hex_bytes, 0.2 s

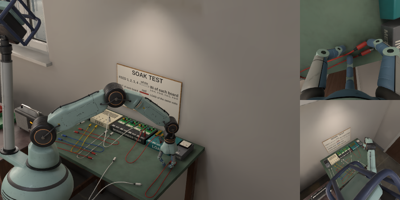R 136 1111 1424, 0 100 -1, 100 0 2, 47, tips 0 -21 147, 48 27 146, -17 9 146. Base. Camera 1131, 1 45 89, 100 -3 0

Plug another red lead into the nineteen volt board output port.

80B80880A800800800AB1800800800800800800800800800800800800
